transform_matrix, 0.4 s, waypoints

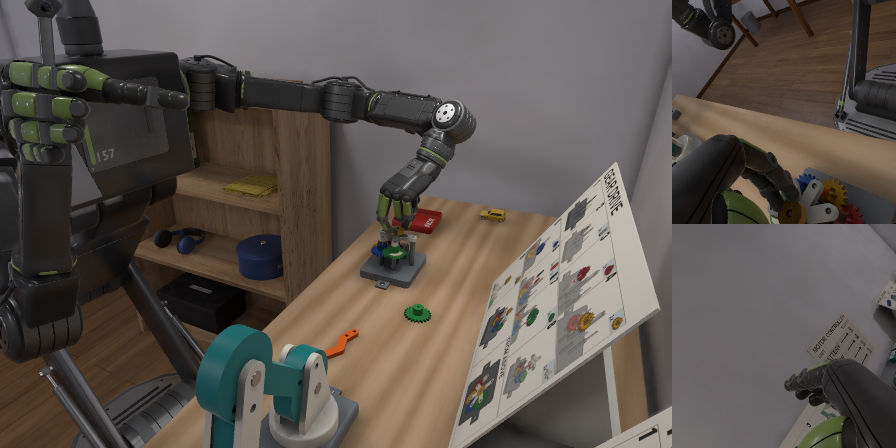R 537 -247 429, 95 32 -2, 32 -92 23, 96, tips 15 -12 123, 21 106 124, 4 106 125, -13 107 122, -28 104 102. L 510 282 98, 1 1 -100, 46 89 1, 16, tips 14 -32 123, 23 -63 125, 6 -63 124, -10 -40 59, -21 -40 53. Base. Camera 878 -458 491, -52 74 -43, 82 57 -1
right matrix: -0.054 0.316 0.947 0.537 0.227 -0.920 0.320 -0.247 0.972 0.232 -0.022 0.429; gripper: 0.096; thumb: 0.015 -0.012 0.123; index: 0.021 0.106 0.124; middle: 0.004 0.106 0.125; ring: -0.013 0.107 0.122; little: -0.028 0.104 0.102
left matrix: -0.889 0.458 0.006 0.510 0.458 0.889 0.006 0.282 -0.003 0.008 -1.000 0.098; gripper: 0.016; thumb: 0.014 -0.032 0.123; index: 0.023 -0.063 0.125; middle: 0.006 -0.063 0.124; ring: -0.010 -0.040 0.059; little: -0.021 -0.040 0.053
base: 0.000 0.000 0.000

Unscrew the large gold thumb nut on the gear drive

right matrix: -0.054 0.316 0.947 0.538 0.226 -0.920 0.320 -0.247 0.973 0.231 -0.022 0.428
left matrix: -0.963 -0.270 0.001 0.508 -0.270 0.963 0.003 0.283 -0.001 0.003 -1.000 0.095; gripper: 0.002; thumb: 0.021 -0.071 0.103; index: 0.020 -0.045 0.118; middle: 0.006 -0.045 0.115; ring: -0.010 -0.041 0.057; little: -0.021 -0.041 0.051
base: 0.000 0.000 -0.001
